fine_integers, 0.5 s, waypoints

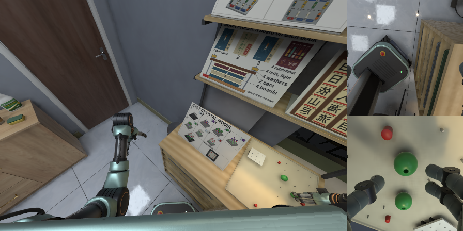R 186 -716 845, 26 2 -97, -9 100 0, 48, tips 0 -33 146, 12 32 147, -12 32 147. L 475 213 966, 0 0 -100, 73 -68 0, 126, tips 0 75 145, 12 -74 147, -12 -74 147. Base. Camera 130 -6 1619, 65 -3 -76, -4 -100 0
18646,-71586,84509,-1315,28765,169,4823,0,-3340,14550,1152,3186,14660,-1151,3200,14675,47480,21277,96593,28813,12511,-45,12610,0,7514,14544,1151,-7408,14653,-1151,-7408,14653,0,0,0

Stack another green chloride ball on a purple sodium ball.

18623,-71695,81872,-1309,28765,166,4362,0,-3210,14551,1152,3062,14660,-1151,3076,14675,47465,21258,96590,28815,12512,-45,12610,0,7516,14543,1152,-7410,14652,-1151,-7410,14652,-12,-9,-3
